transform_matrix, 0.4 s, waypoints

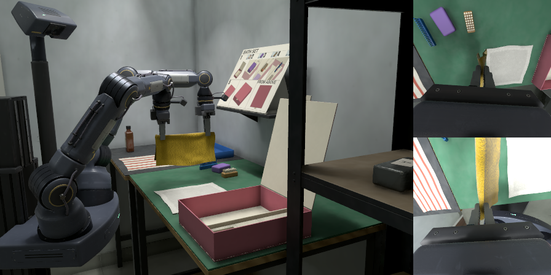R 339 224 1011, -6 23 -97, 22 -94 -24, 9. L 524 261 1012, 3 -10 -99, 23 -97 11, 7. Base. Camera 502 -1200 1262, 1 98 -18, 100 -2 -3
right matrix: 0.973 0.223 -0.056 0.339 0.230 -0.945 0.232 0.224 -0.001 -0.239 -0.971 1.011; gripper: 0.009
left matrix: 0.972 0.234 0.027 0.524 0.235 -0.967 -0.102 0.261 0.002 0.105 -0.994 1.012; gripper: 0.007
base: 0.000 0.000 0.000

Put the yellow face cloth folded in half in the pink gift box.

right matrix: 0.973 0.224 -0.056 0.339 0.230 -0.945 0.233 0.225 -0.001 -0.239 -0.971 1.011; gripper: 0.006
left matrix: 0.972 0.233 0.029 0.524 0.235 -0.967 -0.102 0.261 0.004 0.106 -0.994 1.012; gripper: 0.006
base: 0.009 -0.011 -0.037
